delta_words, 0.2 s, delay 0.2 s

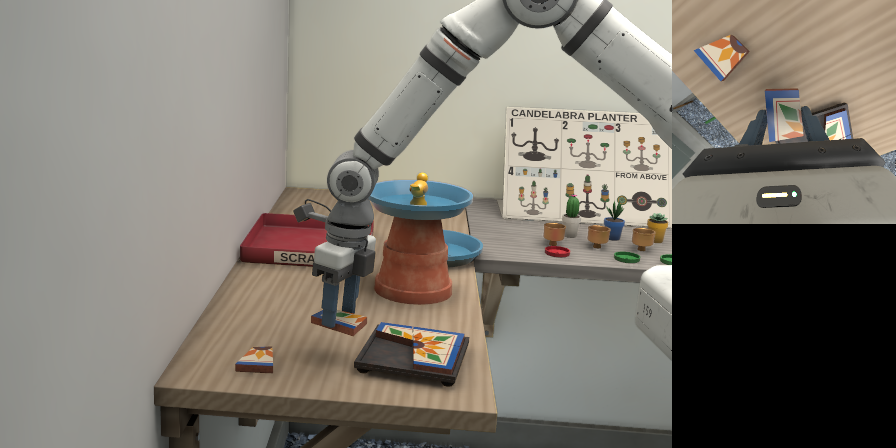R 22 520 1283, -6 100 4, 52 0 85, 49. Camera 597, 1 28 96, 100 -3 0

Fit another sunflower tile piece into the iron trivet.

R right 64 down 9 near 34 ccw 17 close 9
